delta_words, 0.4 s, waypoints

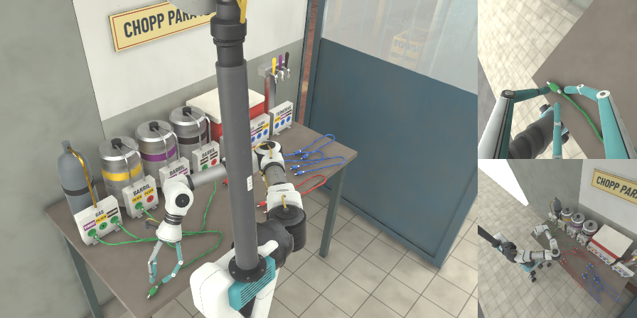R -264 1125 817, -27 86 -44, 45 51 73, 34, tips 0 -24 200, 20 12 199, -21 12 199. Base. Camera 1973, 0 61 79, 100 -1 0

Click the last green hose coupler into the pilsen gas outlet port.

R left 8 down 24 near 14 tipaway 0 open 1t500500500i501501500m499500500 B500500500
